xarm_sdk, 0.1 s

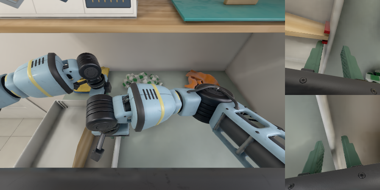R 337 99 835, 5 -1 -100, -2 100 -1, 33. L 511 181 839, 4 -1 -100, 100 0 4, 33. Base. Head 0 52. Camera 198 0 1280, 61 0 -79, 0 -100 0
right.set_servo_cartesian([337.3, 99.2, 834.8, -179.6, 2.8, -179.1])
right.set_gripper_position(254)
left.set_servo_cartesian([511.2, 181.2, 838.9, 177.8, 0.6, 89.7])
left.set_gripper_position(254)
base.move(0.0, 0.0, 0.0)
head.move(0.0, 52.1)

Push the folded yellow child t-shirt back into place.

right.set_servo_cartesian([338.4, 91.2, 863.9, -179.6, 2.3, -177.1])
left.set_servo_cartesian([514.0, 184.1, 860.8, 172.3, 0.1, 90.2])
